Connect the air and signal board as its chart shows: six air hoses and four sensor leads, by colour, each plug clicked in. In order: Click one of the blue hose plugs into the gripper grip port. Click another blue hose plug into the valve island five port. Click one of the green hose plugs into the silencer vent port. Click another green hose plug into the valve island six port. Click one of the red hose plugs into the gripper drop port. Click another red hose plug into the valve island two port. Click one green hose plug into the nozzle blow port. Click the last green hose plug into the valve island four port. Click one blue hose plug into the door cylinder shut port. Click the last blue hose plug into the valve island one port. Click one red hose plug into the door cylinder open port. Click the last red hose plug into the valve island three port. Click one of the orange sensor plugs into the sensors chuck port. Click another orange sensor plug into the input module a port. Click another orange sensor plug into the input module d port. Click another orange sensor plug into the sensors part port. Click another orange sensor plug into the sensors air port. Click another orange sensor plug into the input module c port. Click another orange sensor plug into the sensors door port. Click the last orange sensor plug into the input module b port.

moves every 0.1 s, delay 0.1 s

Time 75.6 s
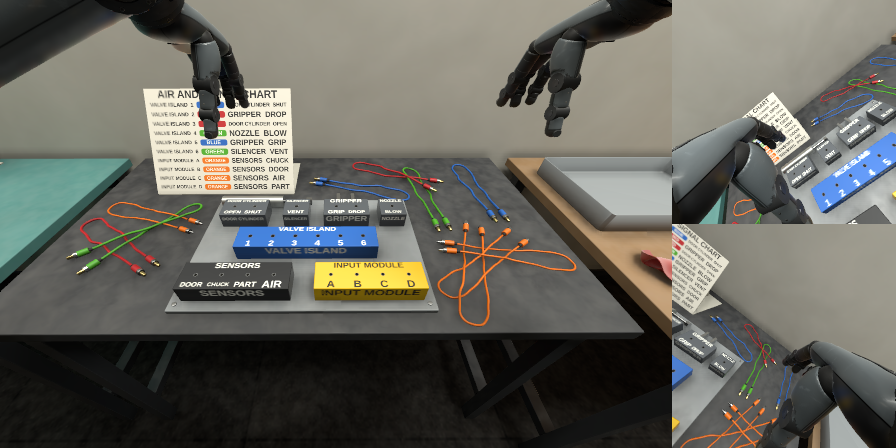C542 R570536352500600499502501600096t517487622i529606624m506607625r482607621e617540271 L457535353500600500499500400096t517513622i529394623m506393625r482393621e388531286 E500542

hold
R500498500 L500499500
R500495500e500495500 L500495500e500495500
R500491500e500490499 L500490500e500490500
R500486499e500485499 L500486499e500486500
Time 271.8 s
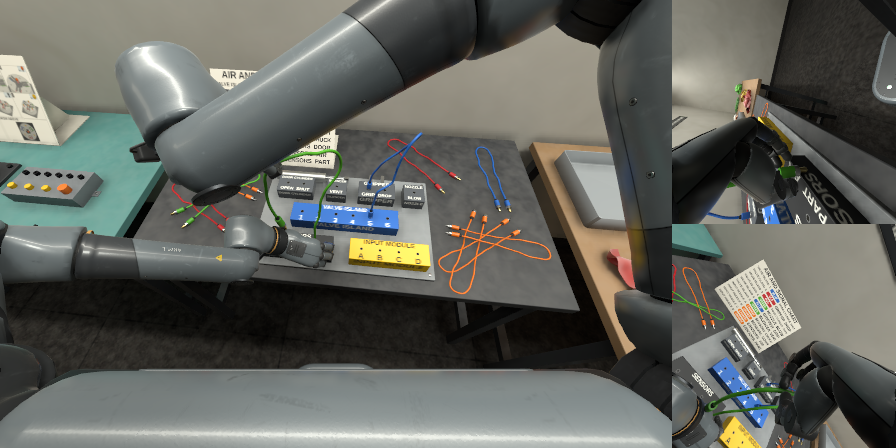C557 R475584336535594500502500600000t516536607i524553608m506545564r486543556e545510308 L483660333519584551408498538024t517474623i525433625m506433624r486432621e387569287 E500557

Lm500504500
Lt500496500i499506500m500504500r500505500
Lt500496500i499506500m500504500r500505500
Lt500496500i499506500m500504500r500505500
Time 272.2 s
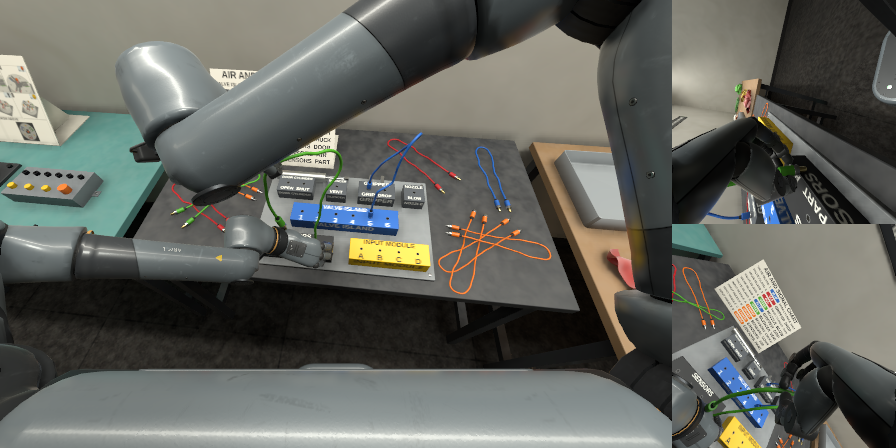C557 R475584336535594499502500600000t516536607i524553608m506545564r486543556e545510308 L483660332519584551408498538015t517469624i525439625m506437624r486437621e387569287 E500557

Lt500501500i500502499m500505500r500505500
Lm500505500r500505500
Li500500499m500505500r500505500
Lt501497499i500501500m500499500r500504500
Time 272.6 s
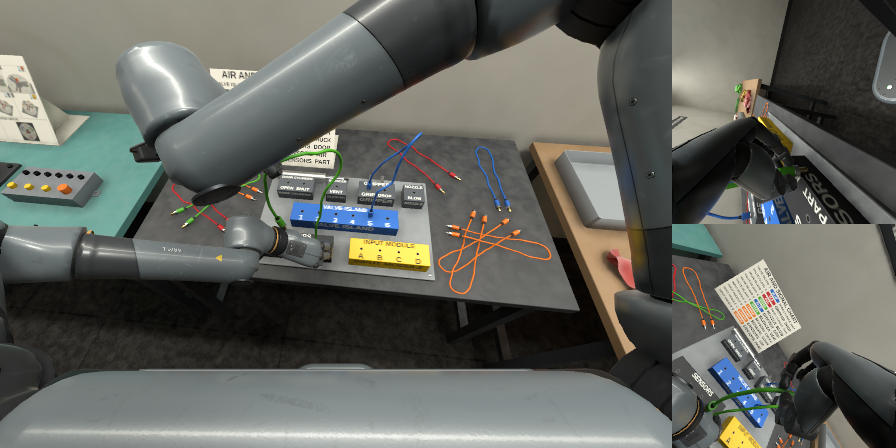C557 R475584336535594499502500600000t516536607i524553608m506545564r486543556e545510308 L483660332519584551408498538011t516470624i525442625m506442625r487443621e387569287 E500557

Lt502482495i499509497m500502498
Lt503469488i499516494m500506496
Lt504467486i498519492m500510495
Lt503475490i499516493m500509496
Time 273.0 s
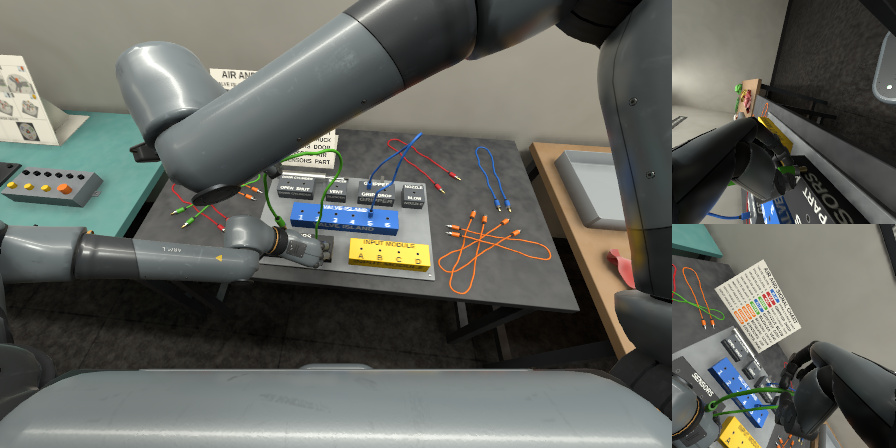C557 R475584336535594499502500600000t516536607i524553608m506545564r486543556e545510308 L483660332519584551408498538007t517466623i524442625m506441625r487447621e387569287 E500557

Lt504477491
hold
hold
hold
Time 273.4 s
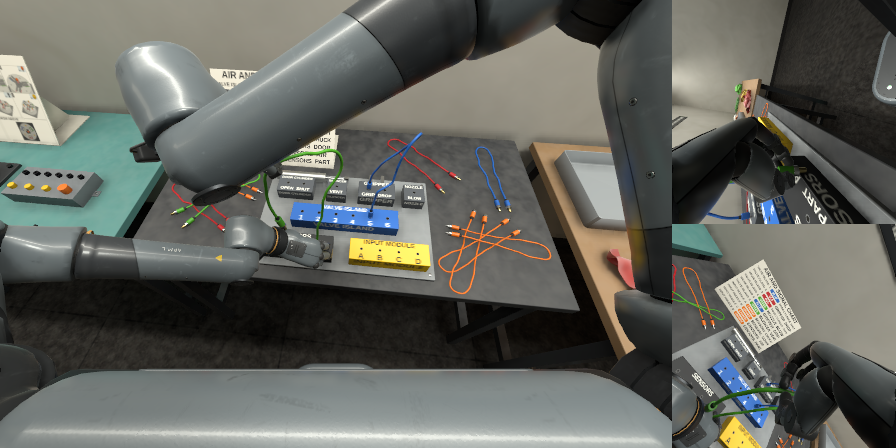C557 R475584336535594500502500600000t516536607i524553608m506545564r486543556e545510308 L483660332519584551408498538007t516465623i524443624m506441625r487447621e387569287 E500557

hold
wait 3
R503493502 L501491501501499500500
R506486506 L501484503501498500500
R510487513 L503484509501496499500
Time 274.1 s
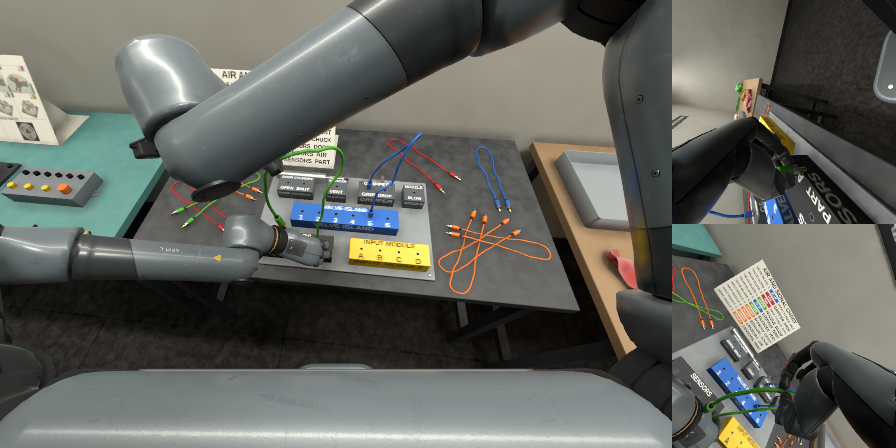C557 R476582336535594500502500600000t516536607i524553608m506545564r486543556e546509308 L483658333518584552407498537007t516465623i524443624m506441625r487447621e386569286 E500557

R512492522 L506488517501493498500
R513497532 L508493527502489496500
R515500539 L509497534503486496500
R515502542e510505502 L509499537504485496500t505475490i499517493m500511495
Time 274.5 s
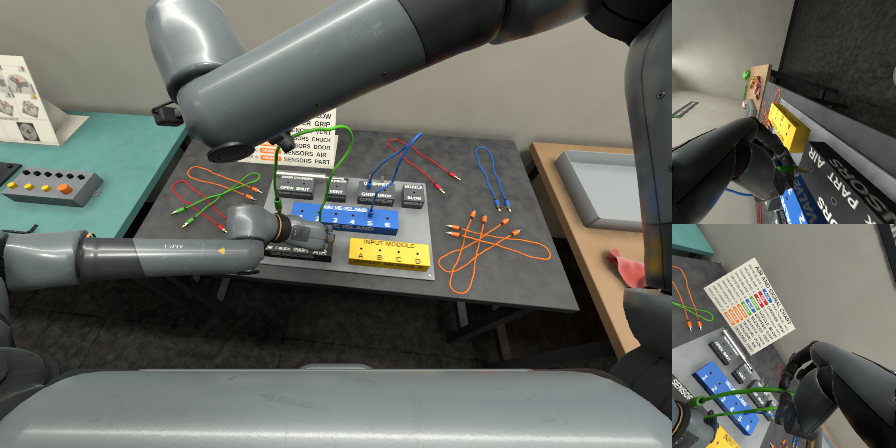C557 R481579348535594499502500600000t516536607i524553608m506545564r486543556e551510309 L486653342515582556403501525007t516465623i524443624m506441625r487447621e386573285 E500557

R516502542 L509499538505485496500t505471487i498519492m500512494
R516501541 L509498537505485496500t506468485i498520491m500513494
R516501541 L510498537506485496500t506467484i498522490
R516501542 L510499537506484496500
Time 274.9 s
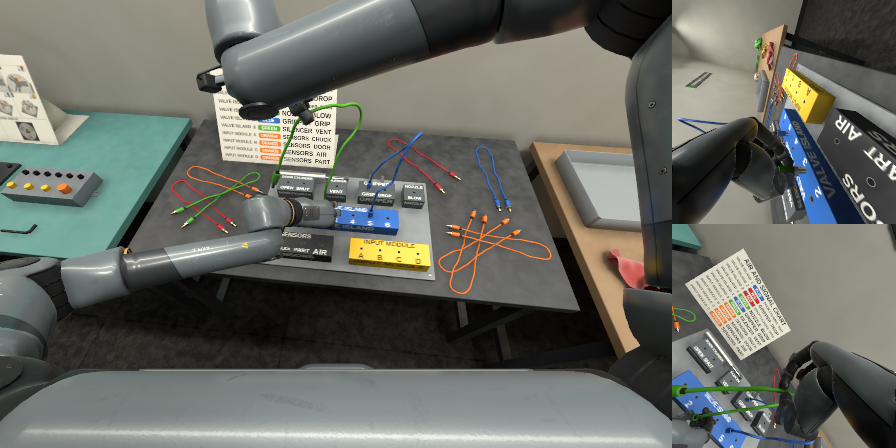C557 R488580366535594499502500600000t516536607i524553608m506545564r486543556e555513310 L490652359507577563400506503006t516465623i524443625m506441625r487447621e393589281 E500557

R516502542e500508504 L510499537506484497500m500513493
R515502541e497508504 L510499537506485498500
R515502541501500500500e496511505 L511499537506485498500
R515504540e494513505 L510501535506486498500
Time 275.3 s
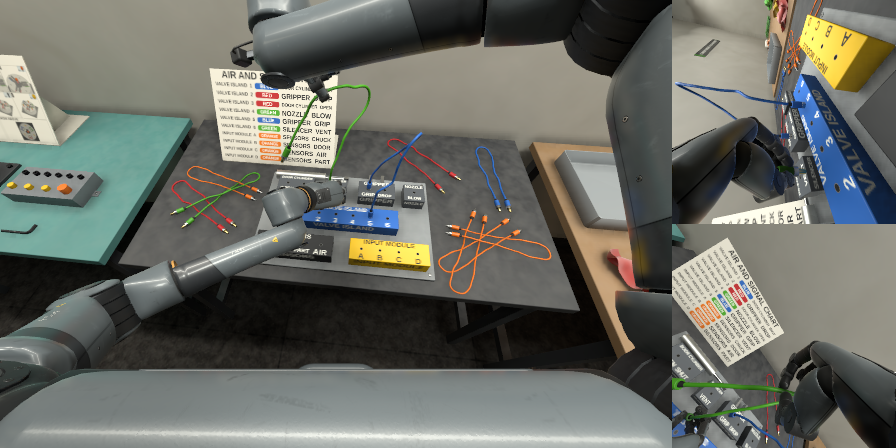C557 R495581384535594499502501600000t516536607i524553608m506545564r486543556e555517312 L494652375495572569402511481006t515465623i524443625m506441625r487447621e408604278 E500557

R515506537 L510503533505488499500
R513510531 L509507527503492499500
R510512524 L507510520502495500500
R506514514 L504512511502498500500
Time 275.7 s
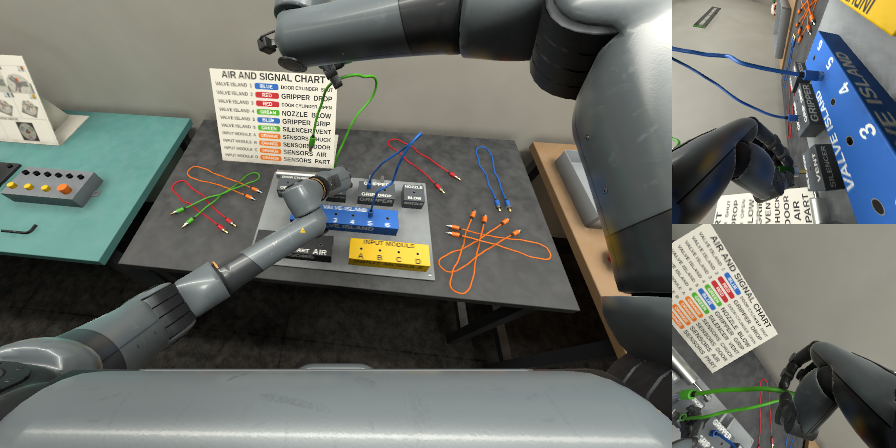C557 R501584399535594499502500600000t516536607i524553608m506545564r486543556e552523314 L497654389485569571407514467006t515465623i524443625m506441625r487447621e426612279 E500557

R502512506 L502511505
R500510502 L501510501t507470486i498520491m500513494
R499507500 L501508500t507477491i499516493m500511495
Lt507476490
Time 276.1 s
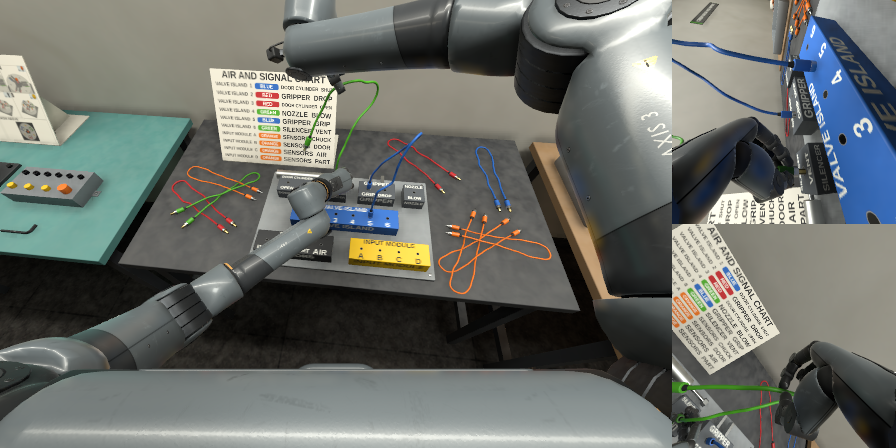C557 R503590403535594499502500600000t516536607i524553608m506545564r486543556e551528316 L498658392485568572407515466006t515465623i524443625m506441625r487447621e432613280 E500557

R500502500 Lt508472488i499518492m500512494
Lt508468485i498520490m500513493
Lt508467484i498521489m500514493
hold
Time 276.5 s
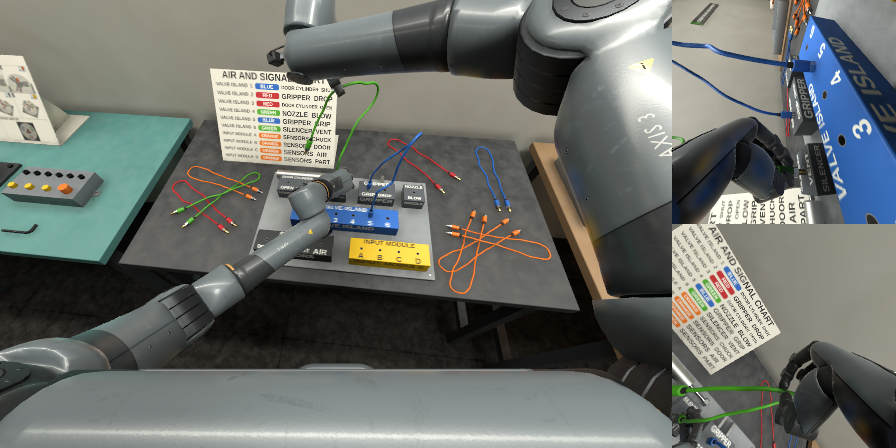C557 R503590402535594500502500600000t516536607i524553608m506545564r486543556e551528316 L498658392485567572407515466006t515465623i524444624m506441624r487447621e433613279 E500557

Lt509467484
hold
hold
hold
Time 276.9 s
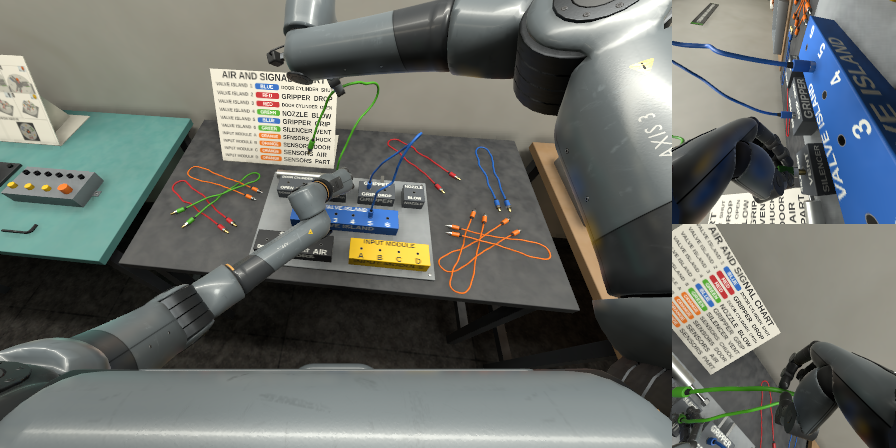C557 R503590402535594500502500600000t516536607i524553608m506545564r486543556e551528316 L498658392484567572407515466006t515465623i524444624m506441624r487447621e433613280 E500557

hold
hold
hold
hold
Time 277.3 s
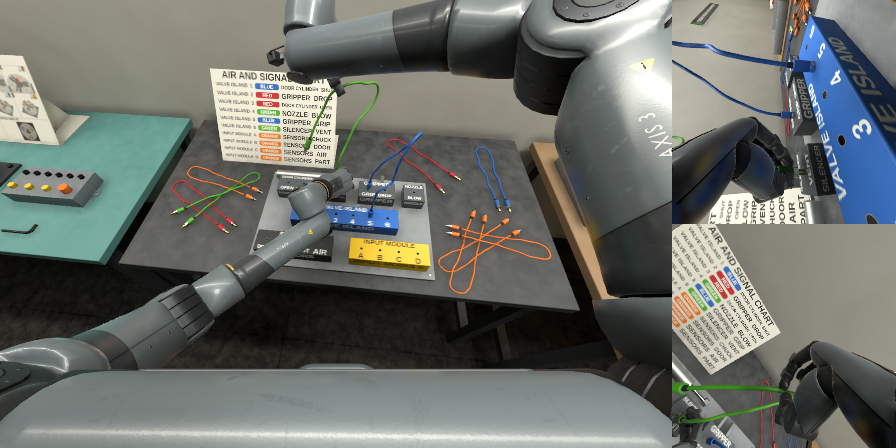C557 R503590402535594500502500600000t516536607i524553608m506545564r486543556e551528316 L498658392484567572407515466006t515465623i524444624m506441624r487447621e433613280 E500557

hold
hold
hold
hold
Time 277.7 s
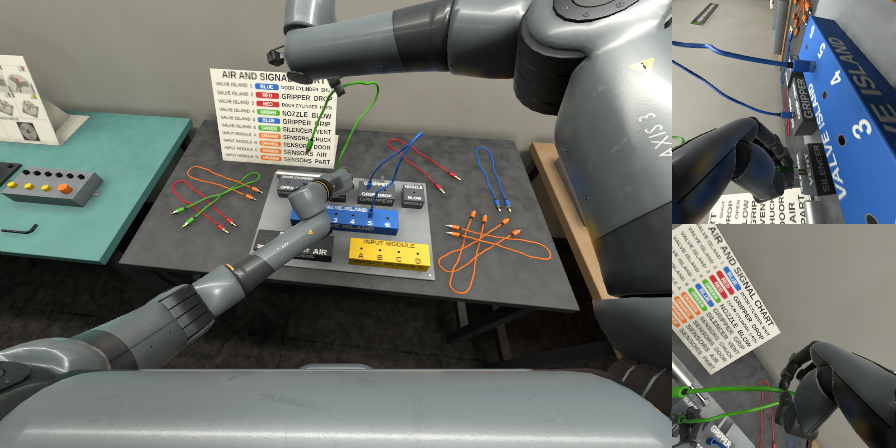C557 R503590402535594500502500600000t516536607i524553608m506545564r486543556e551528316 L498658392484567572407515466006t515465623i524444624m506441624r487447621e433613280 E500557

hold
Lt510467484
hold
hold
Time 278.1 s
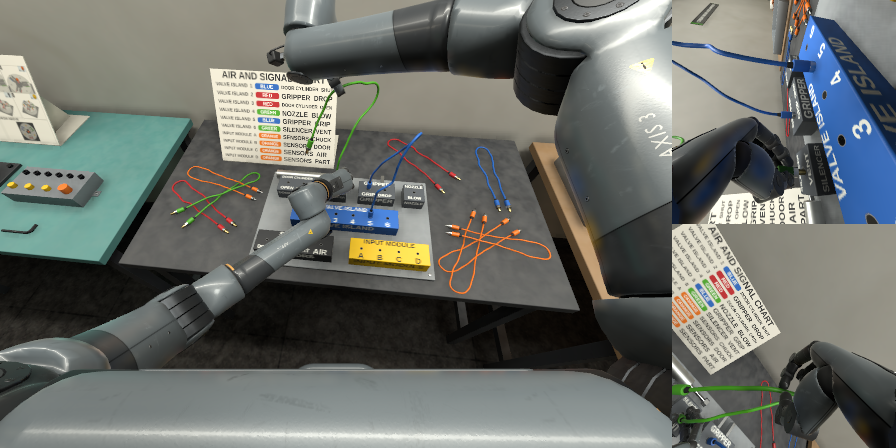C557 R503590402535594500502500600000t516536607i524553608m506545564r486543556e551528316 L498658392484567572407515466006t515465623i524444624m506441624r487447621e433613280 E500557

hold
hold
hold
hold
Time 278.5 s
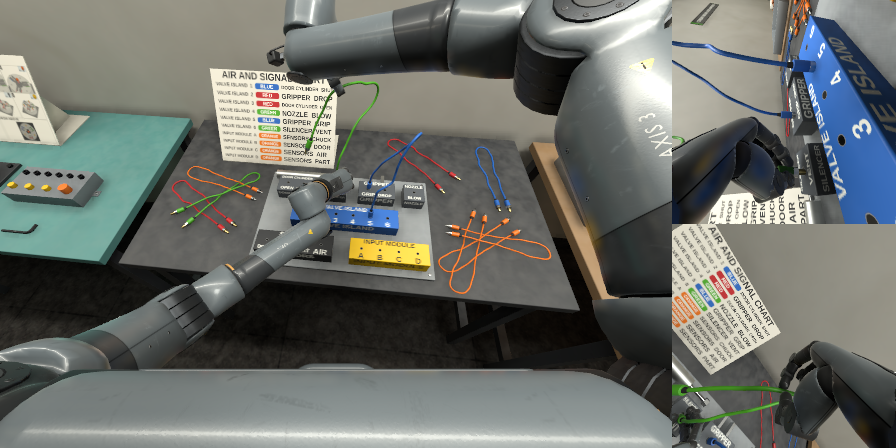C557 R503590402535594500502500600000t516536607i524553608m506545564r486543556e551528316 L498658392484567572407515466006t515465623i524444624m506441624r487447621e433613280 E500557

L499502502498502495500
L498500503498504491500
L500501504499503493500
R500500501 L501502504
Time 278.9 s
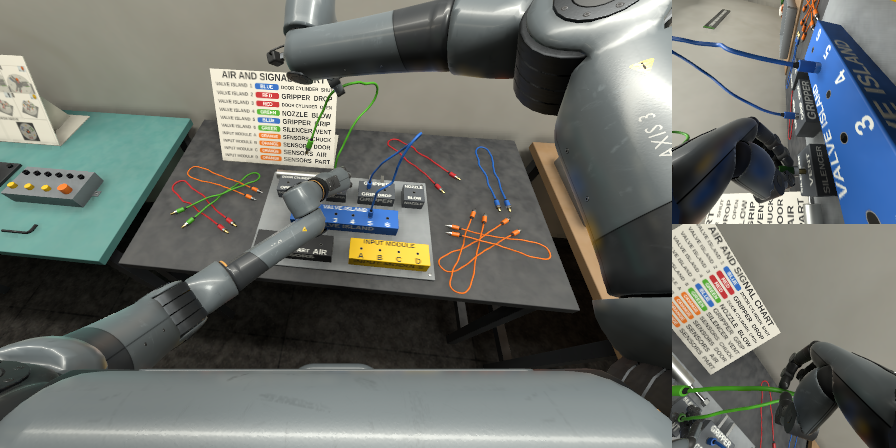C557 R503590402535594500502500600000t516536607i524553608m506545564r486543556e551528316 L498658392492569572407521469006t516465623i524443624m506442624r487447621e430612280 E500557

L502503503
L502503503
L501501503t509470486i498520490m500512493
L501501503t508477491i499516493m500510495
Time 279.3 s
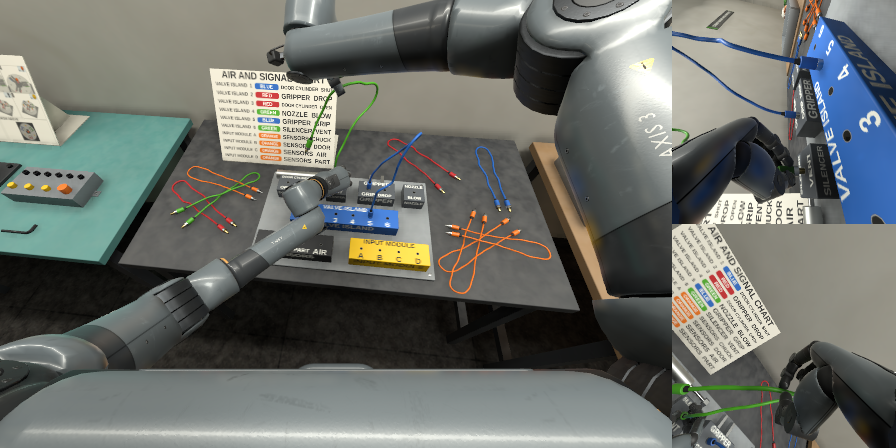C557 R502590402535594500502500600000t516536607i524553608m506545564r486543556e551528316 L498658394493569572408522469006t517465623i524443624m506442624r487447621e431611282 E500557

L502501504t508474489i499518492m500511494
L502502504t507470487i498520491m500512494
L502504503t508466484i498521490m500513493
L501505501
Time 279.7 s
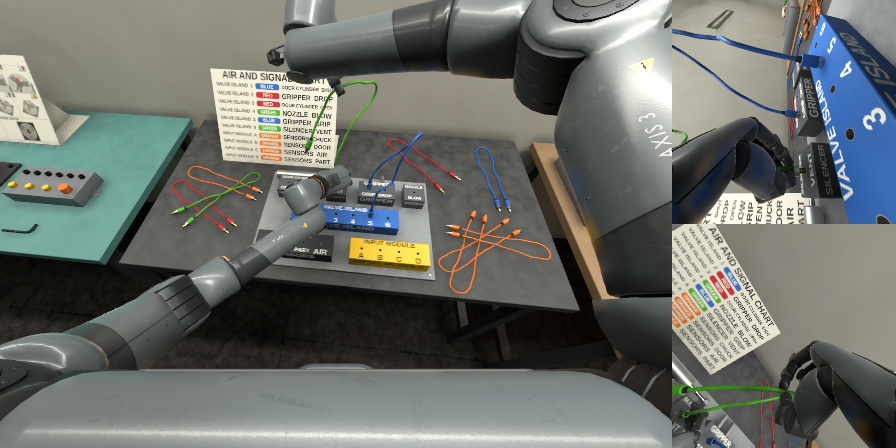C557 R503590403535594500502499600000t516536607i525553608m506545564r486543556e551528316 L499658395493570572408522469006t517466623i524444624m506442624r487447621e432611283 E500557

L500505500
L500506501
hold
hold
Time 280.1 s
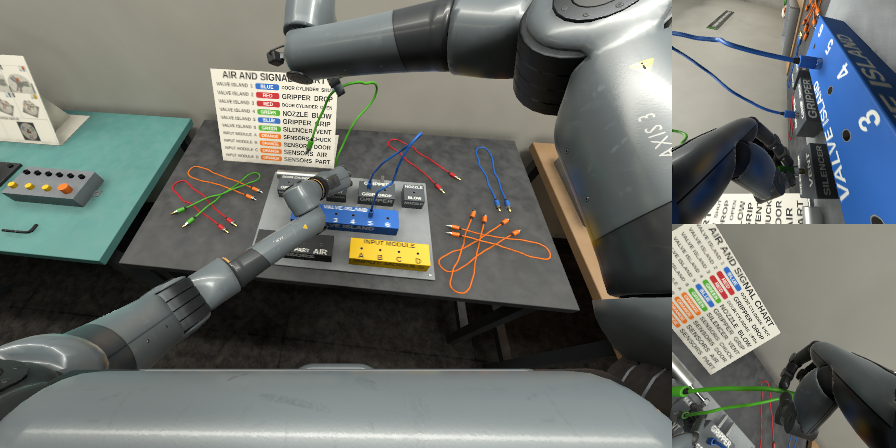C557 R503590403535594500502499600000t516536607i524553608m506545564r486543556e551528316 L499659394493569572408522469006t517466623i524444624m506442624r487447621e432611282 E500557

hold
hold
hold
hold
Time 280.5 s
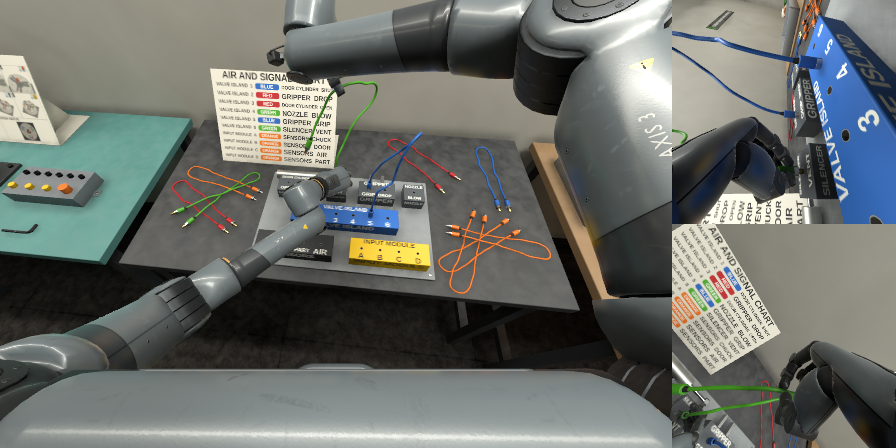C557 R503590403535594500502499600000t516536607i524553608m506545564r486543556e551528316 L499659394493569572408522469006t517466623i524444624m506442624r487447621e432611282 E500557

hold
hold
hold
L500502502498500501500t508470486i498519491m500513493
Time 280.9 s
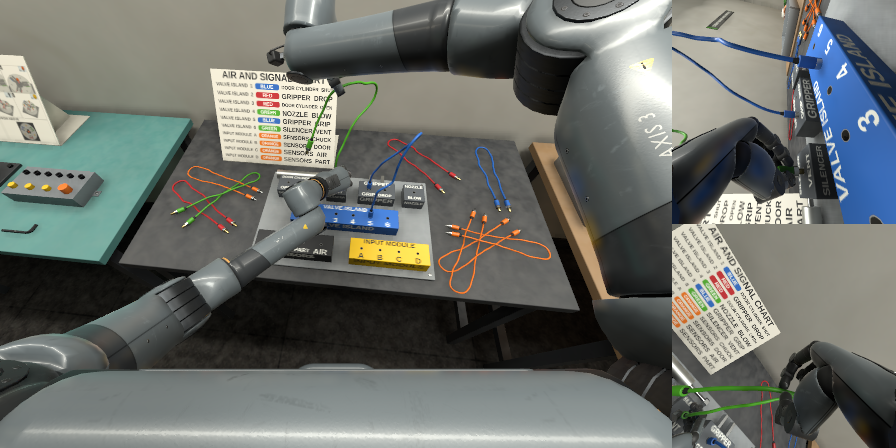C557 R503590403535594500502499600000t516536607i524553608m506545564r486543556e551528316 L499659394493569572408522469006t517466623i524444624m506442624r487447621e432611282 E500557

L499500502496499502500t507474489i499517492m500511493
L500500502494498503500t507477491i499515493m500510494
L501500502492498504500t506480493i499514494m500509495
L500500502491498504500t506481494i499513495
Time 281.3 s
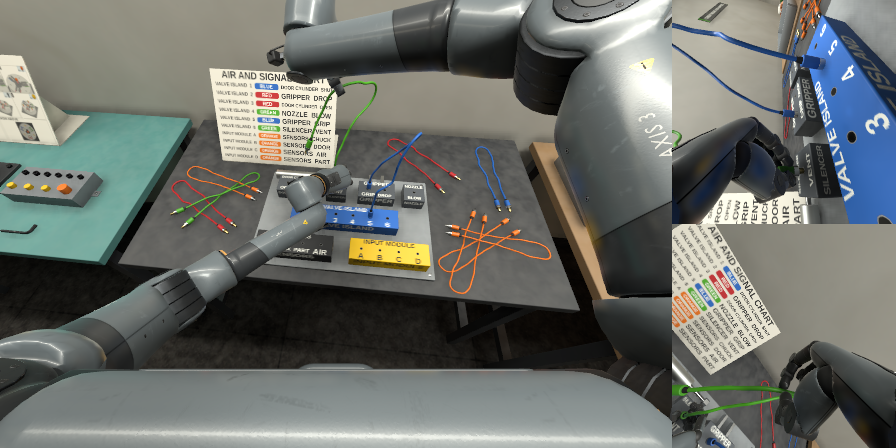C557 R503590402535594500502500600000t516536607i524553608m506545564r486543556e551528316 L498658394489574567407517466006t517466623i524443624m506443624r487447621e430609285 E500557

L500500501490498504500t505482494m500508496
L500500501490498504500t504485495i499511496m500506497
L501500501491498504500t502489497i499509497m500504498
hold
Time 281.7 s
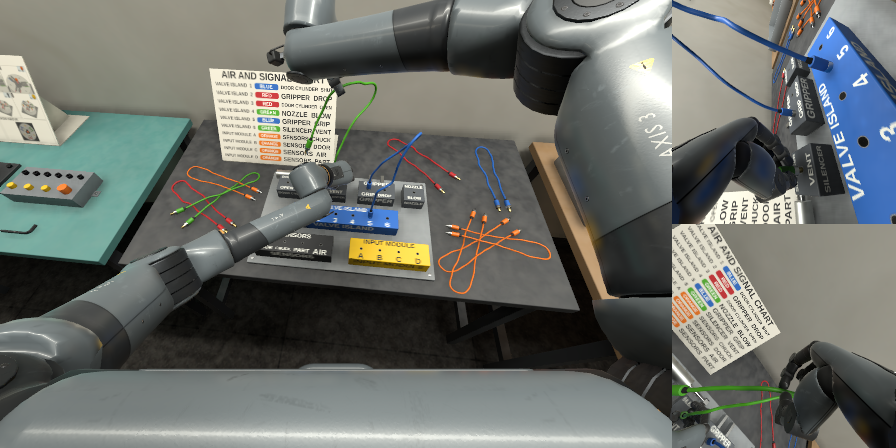C557 R502590402535594500502500600000t516536607i524553608m506545564r486543556e551528316 L498658394482581555408506462007t519467623i524443624m506444623r487447621e429603292 E500557

L500501500498500501500t502488496
L499501500499500500500
Lt502486496i499510496
Lt502484495i499511495m500504498
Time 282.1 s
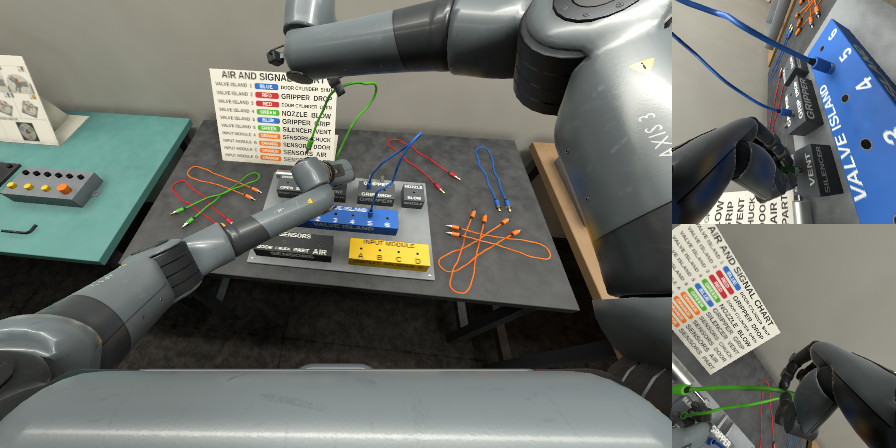C557 R502590402535594500502500600000t516536607i524553608m506545564r486543556e551528316 L498658394481583552408503461007t518467624i524443625m506444623r487447621e429601295 E500557

Li499512495
hold
Lt501484495
hold
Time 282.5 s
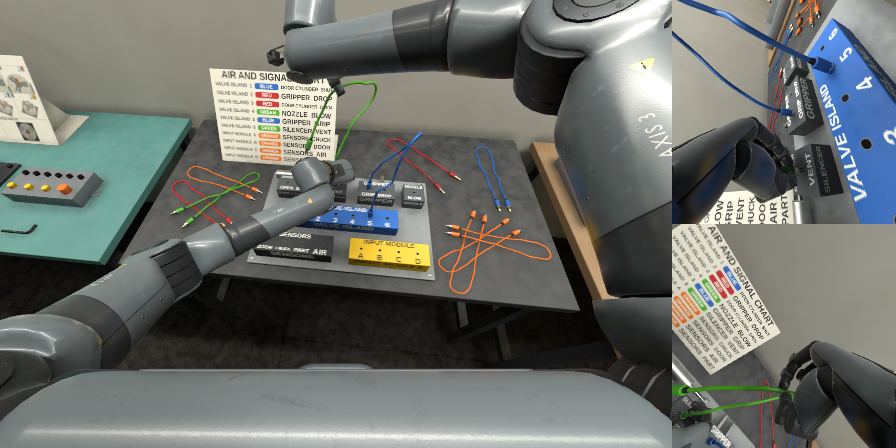C557 R502590402535594500502500600000t516536607i524553608m506545564r486543556e551528316 L498658394481583552408503461007t518467624i524443624m506444623r487447621e429601295 E500557

hold
hold
hold
hold
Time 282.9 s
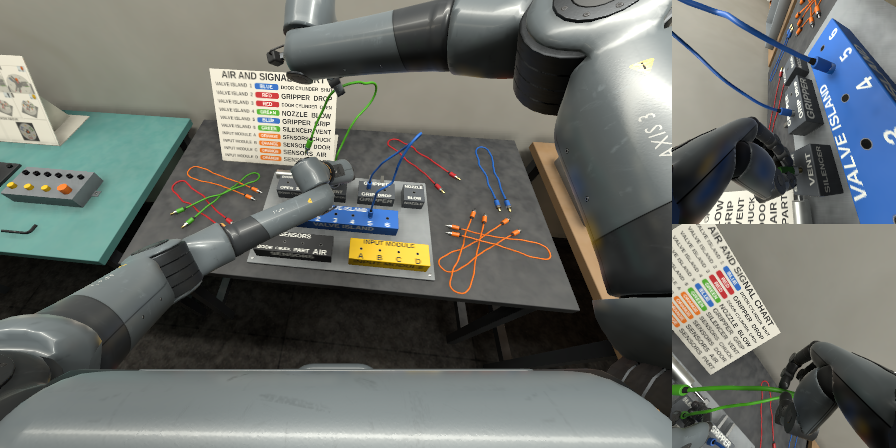C557 R502590402535594500502500600000t516536607i524553608m506545564r486543556e551528316 L498658394481583552408503461007t517467623i524443624m506444623r487447621e429601295 E500557

hold
Lt502480493i499514495m500505498
Lt504469486i498520491m500509497
Lt504466484i498522490m500510496
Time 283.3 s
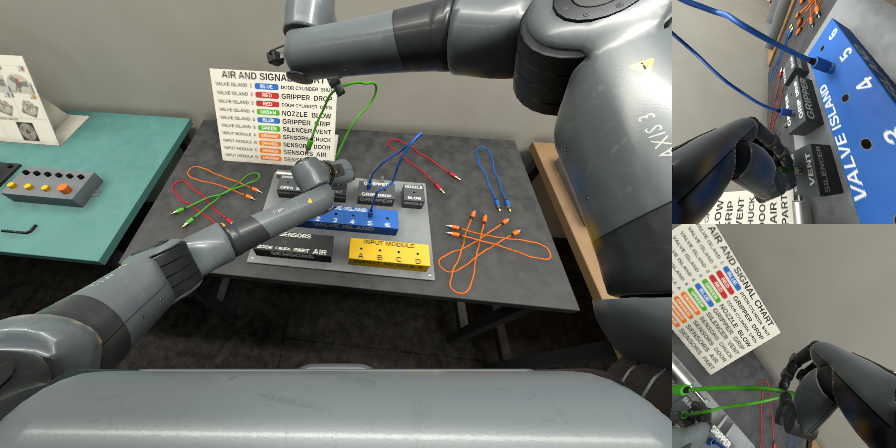C557 R502590402535594500502500600000t516536607i524553608m506545564r486543556e551528316 L498658394481583552408503461006t517466623i524443624m506443623r487447621e429601295 E500557

Lt505465483i498523488m500511495r500501500
Lt505466484
hold
Li498523489
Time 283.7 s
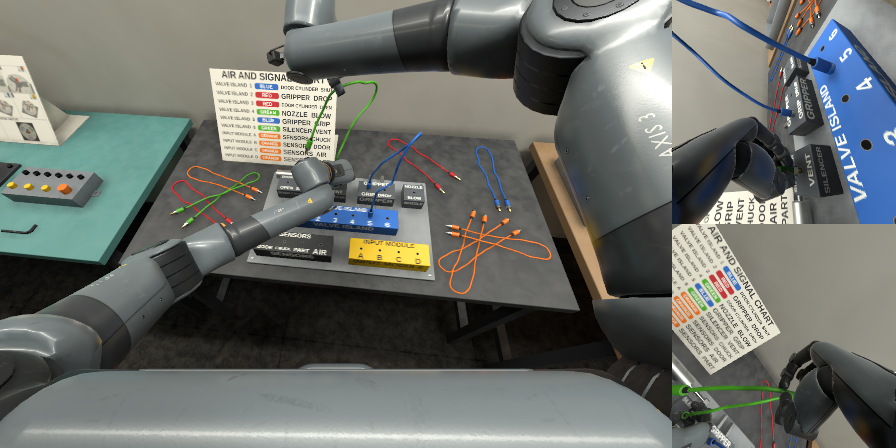C557 R502590402535594500502500600000t516536607i524553608m506545564r486543556e551528316 L498658394481583552408503461005t516465623i524444624m506443624r487448621e429601295 E500557

hold
hold
hold
hold
hold
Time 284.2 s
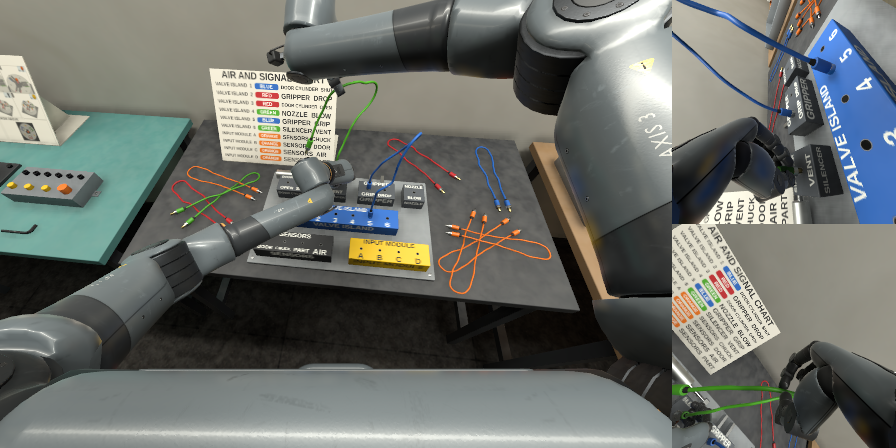C557 R502590402535594500502500600000t516536607i524553608m506545564r486543556e551528316 L498658394481583552408503461005t517465623i524443624m506443624r487448621e429601295 E500557

hold
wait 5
Lt502481494i499511495m500514492r499493500
Lt502479493
Lr499493500
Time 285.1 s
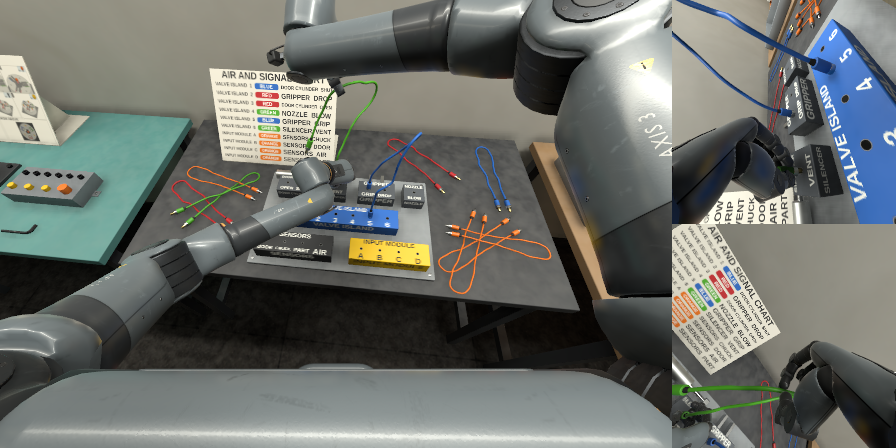C557 R502590402535594500502500600000t516536607i524553608m506545564r486543556e551528316 L498658394481583552408503461005t516465623i524443624m506443624r487447621e429601295 E500557

Lm500512493r499492499
Lt503478493r499491500
Lt503479493r499491500
Lr499489501
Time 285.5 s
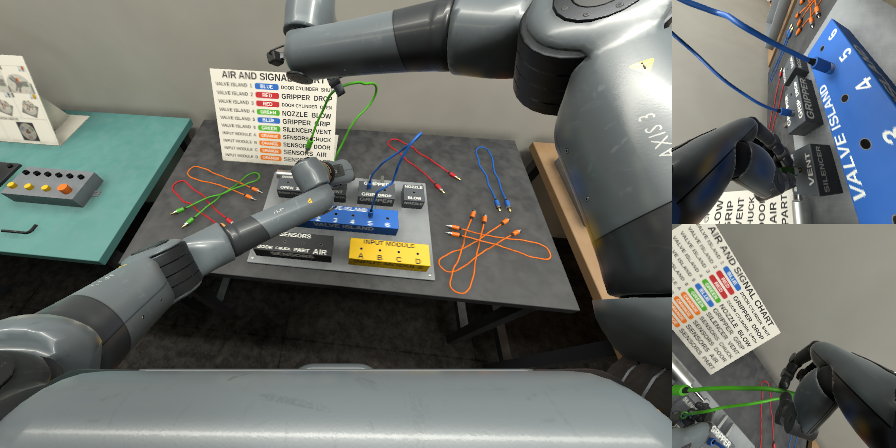C557 R502590402535594500502500600000t516536607i524553608m506545564r486543556e551528316 L498658394481583552408503461006t516467624i524444624m506444623r486437620e429601295 E500557

hold
hold
L500504501501500502500
L500507501502499504500
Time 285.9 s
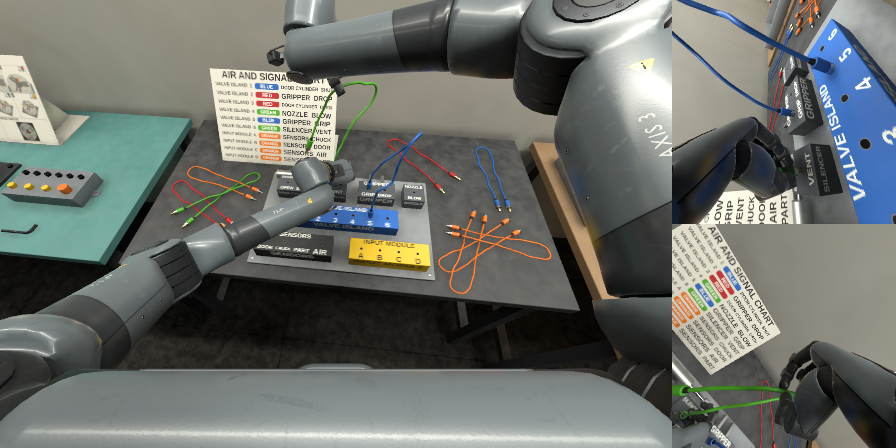C557 R502590402535594500502500600000t516536607i524553608m506545564r486543556e551528316 L498658394481583552408503461006t517467624i524444624m506445622r485426621e429601295 E500557

L500508502498498504500
L499509504494498503500
L500510503497499505500
L501510500504499507500
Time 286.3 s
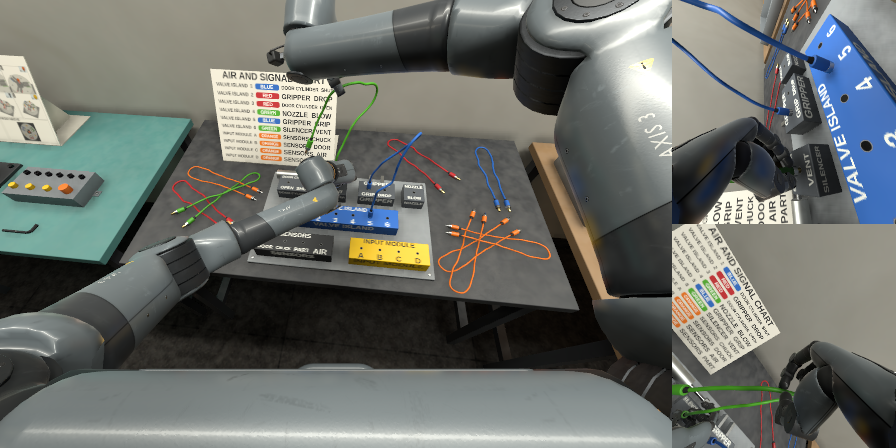C557 R502590403535594500502499600000t516536607i524553608m506545564r486543556e551528317 L499659395476583550409498459006t516467624i524444623m506445622r485426621e433600297 E500557

L498510497508500503500
L495510496509502497500
L493510497505503493500
L492510499500503491500
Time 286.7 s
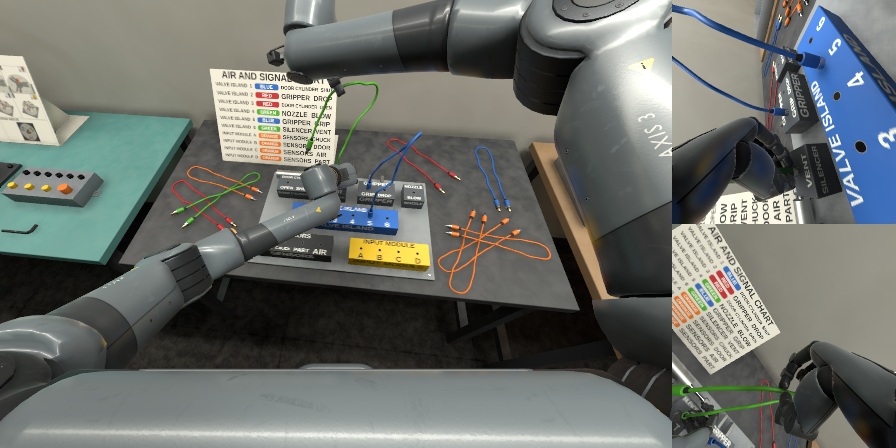C557 R502590403535594500502500600000t516536607i524553608m506545564r486543556e551528316 L499660394474577558408499460006t515467624i524445623m506444622r485426621e433603293 E500557

L492511501494501492500r499493500
L493512503490500496500t505480494i499510496
L496513503490498503500
L497514503492497508500i499510495
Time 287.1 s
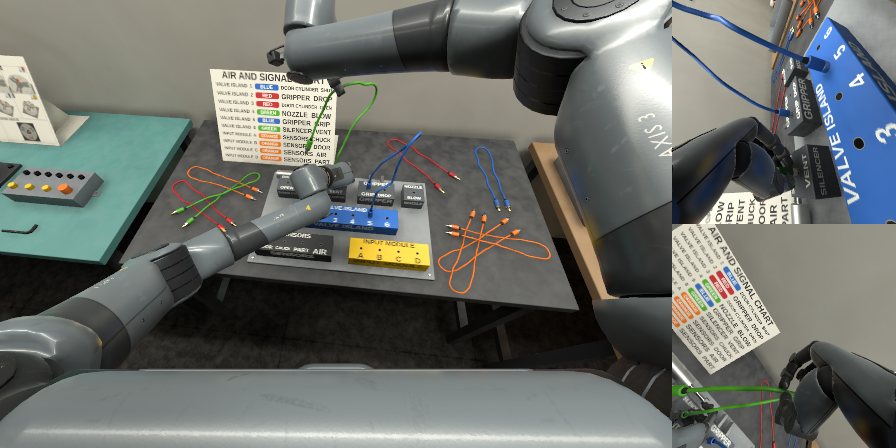C557 R502590403535594500502499600000t516536607i524553608m506545564r486543556e551528317 L499660395484582555408507462006t514467624i524445623m506444622r485421621e429601295 E500557

L499516502497497510500t504481494
L499517500501497509500i499510495
L495516498503499502500
L492515498503502495500
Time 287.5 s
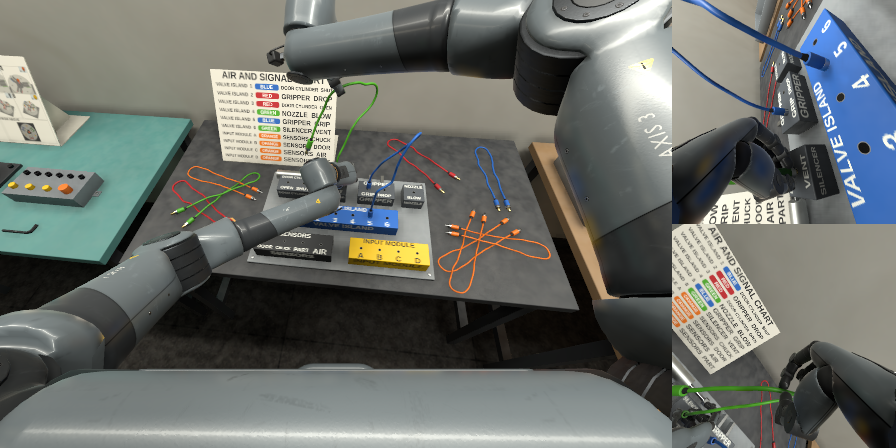C557 R502590403535594500502499600000t516536607i524553608m506545564r486543556e551528317 L499661395472581551409495459006t514469624i524447621m506446621r484419621e434599298 E500557

L492514498
L493513499
L495507500
L495502500
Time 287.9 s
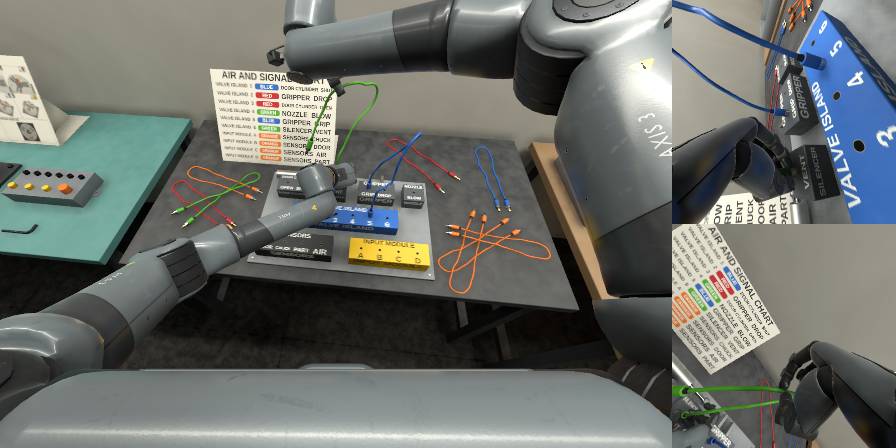C557 R502590403535594500502499600000t516536607i524553608m506545564r486543556e551528316 L499661395478580555408501461006t513469624i524447621m506445621r484419621e432601296 E500557

L496501500
hold
hold
hold
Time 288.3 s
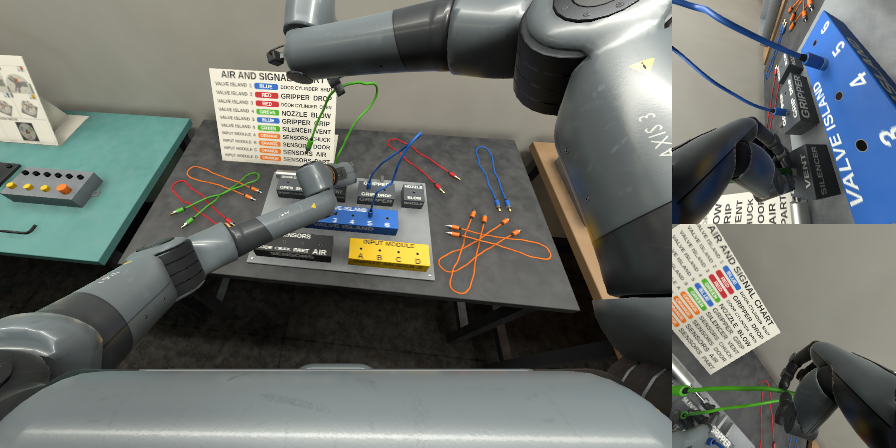C557 R502590402535594499502500600000t516536607i524553608m506545564r486543556e551528315 L499660394477581554408500461006t514468624i524447622m506445622r484419621e431600295 E500557

hold
hold
hold
hold
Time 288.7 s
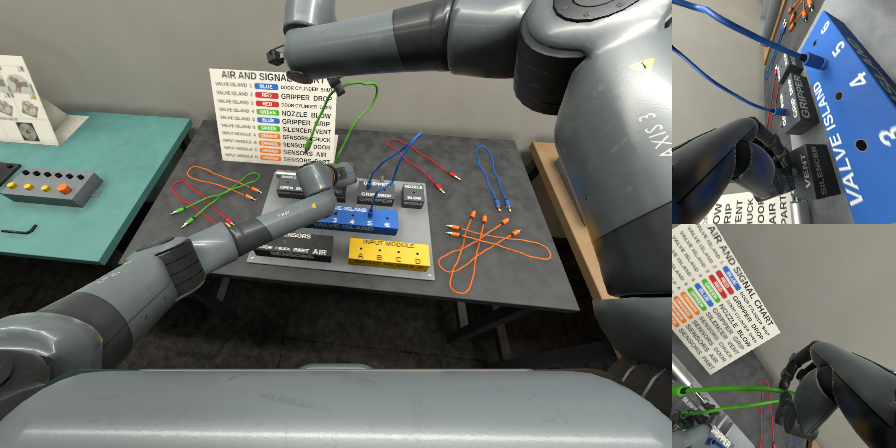C557 R502590402535594500502500600000t516536607i524553608m506545564r486543556e551528315 L499660394477581554408500461006t514468624i524446622m506445622r484419621e431600295 E500557

hold
hold
hold
hold
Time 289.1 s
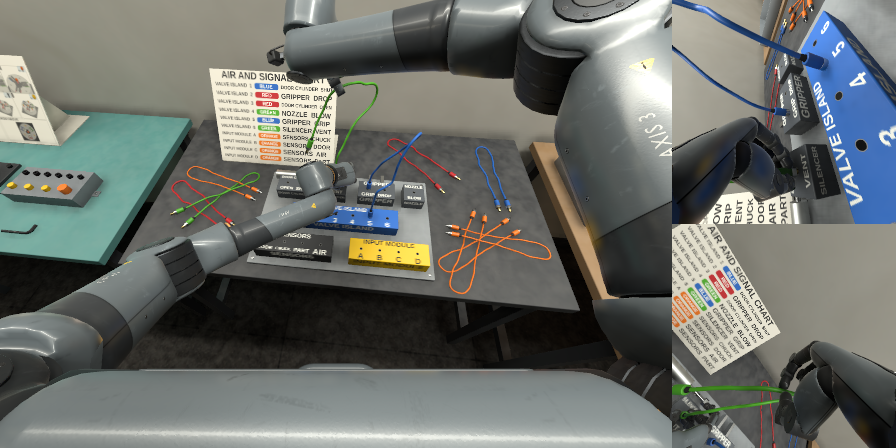C557 R502590402535594500502500600000t516536607i524553608m506545564r486543556e551528316 L499660394477581554408500461006t514468624i524446622m506445622r484419621e431600295 E500557

hold
hold
hold
L497501500t503484495i499507497m500509495
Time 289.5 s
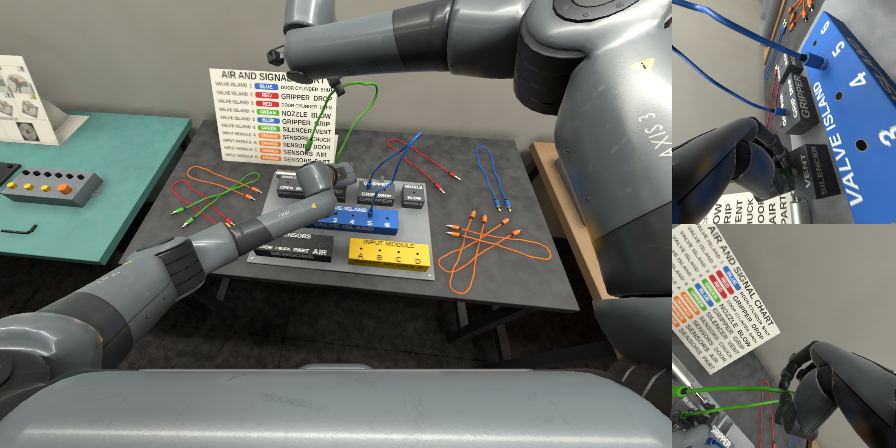C557 R502590402535594500502500600000t516536607i524553608m506545564r486543556e551528316 L499660394477581554408500461006t514468624i524446622m506445622r484419621e431600295 E500557

L499500501t501494499i500503499m500504499
Lt500501500i500499500m500499500
L499499500t500501500r500498500
L498499500500500499500t500501500i500498500m500498500r500497500
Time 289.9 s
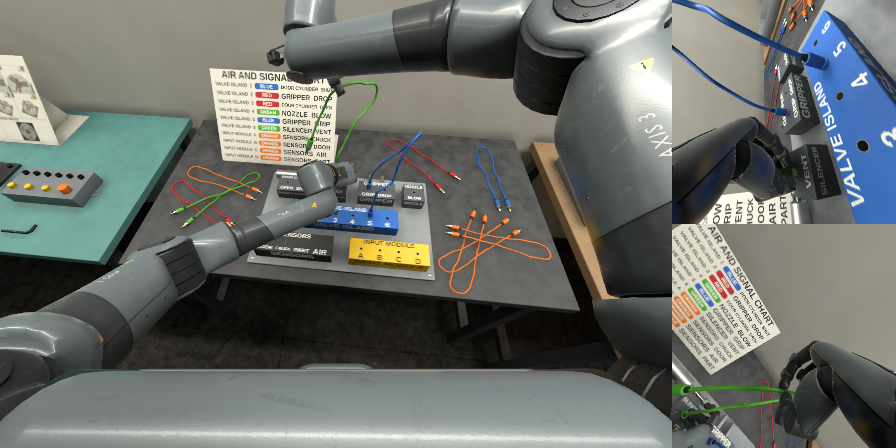C557 R502590402535594500502500600000t516536607i524553608m506545564r486543556e551528316 L499660395477581554408500460008t514470625i524446622m506444622r484419621e431600296 E500557

L499498500t500502500i500498500m500498500r500497500
L500495498500500499500t501506500i501494501m500495500r500495500
L500492497500500498500t502505500i501489502m500492501
L501489496500501498500t502503499i501489502m500491501r500499500e491496502
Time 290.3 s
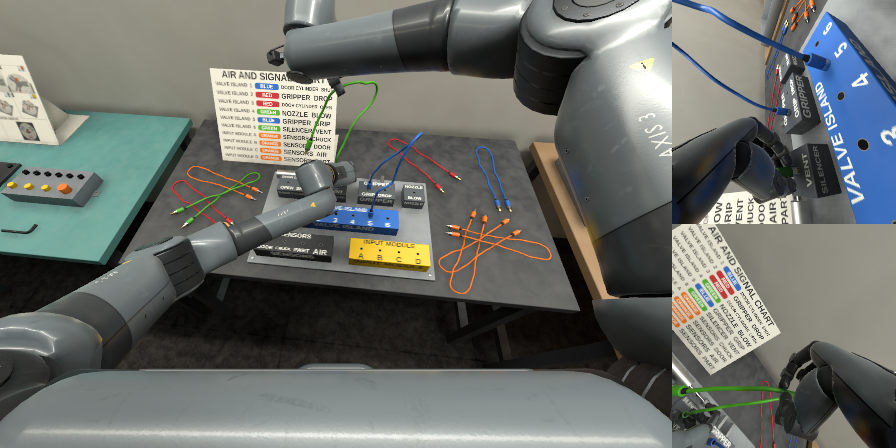C557 R502590402535594499502500600000t516536607i524553608m506545564r486543556e551528315 L499659394478582553408501460014t514472625i525442622m506440623r484415621e430600295 E500557

L501488495499501498500t502500499i501494501r500502500
L501489496499500497500i500499501m500498501r500504500
L501493498499500498500t501499500r500504500
L501496499r500504500
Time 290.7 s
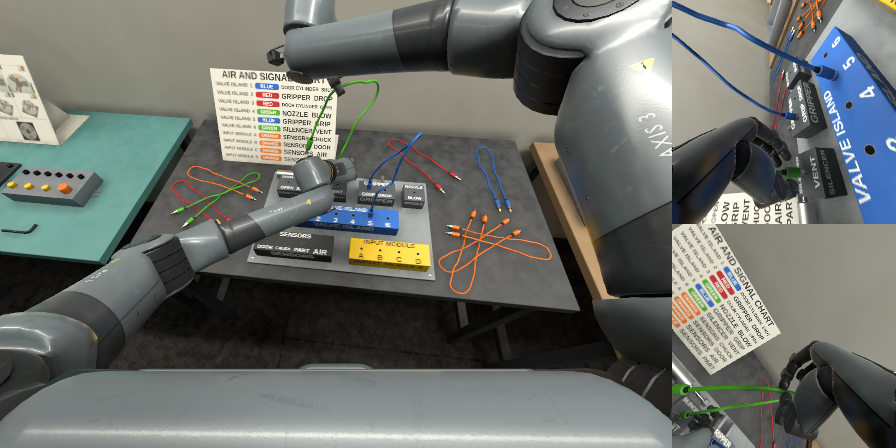C557 R503590402535594500502500600000t516536607i524553608m506545564r486543556e551528316 L499655392481583553408504461026t516474624i525432624m506432624r484415621e426599296 E500557

Lm500501500r500505500
Lr500505500
Lr500505500
Lr500505500
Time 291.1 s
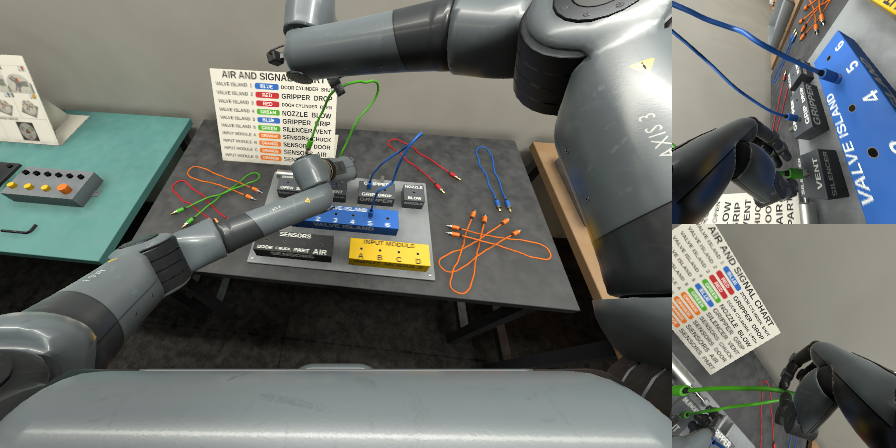C557 R503590402535594500502500600000t516536607i524553608m506545564r486543556e551528315 L499654392482583552408504461024t517474624i525433625m506433624r485421621e426598296 E500557

Lr500505500
Lr500504500
Lr500504500
Lr500504500
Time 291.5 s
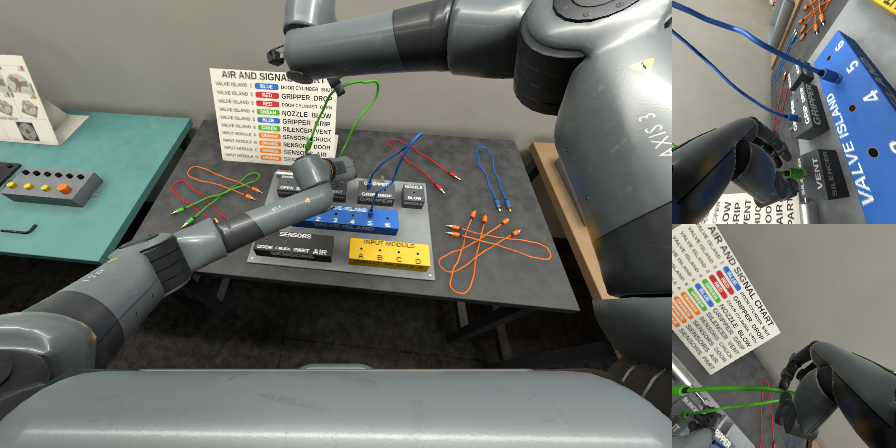C557 R503590402535594500502500600000t516536607i524553608m506545564r486543556e551528315 L500654392482583552408504461024t517474624i525433625m506433624r485427621e426598296 E500557

Lr500505500
hold
hold
hold
